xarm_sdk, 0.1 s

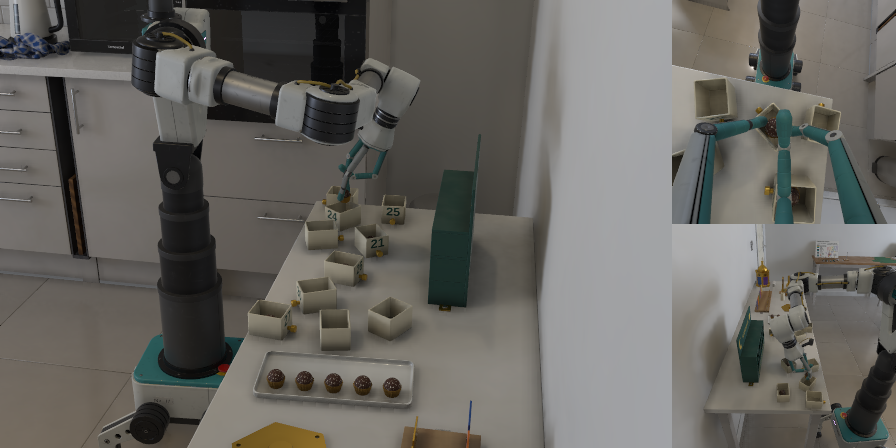R 401 32 78, -40 7 -91, 38 92 -10, 41, tips 0 -35 200, 2 2 198, 37 -21 137. Base. Camera 552 -1852 879, -9 90 -42, 100 10 0
arm.set_servo_cartesian([400.8, 32.1, 78.4, -173.8, -23.4, 155.0])
arm.set_gripper_position(199)
arm.move_thumb(0.0, -35.2, 199.7)
arm.move_index(2.3, 2.1, 197.6)
arm.move_middle(36.7, -20.9, 136.9)
base.move(0.0, 0.0, 0.0)

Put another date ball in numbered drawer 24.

arm.set_servo_cartesian([399.8, 32.0, 69.5, -173.9, -23.4, 155.0])
arm.set_gripper_position(187)
arm.move_thumb(0.0, -29.1, 198.6)
arm.move_index(1.1, -5.7, 195.6)
arm.move_middle(36.7, -21.0, 137.0)
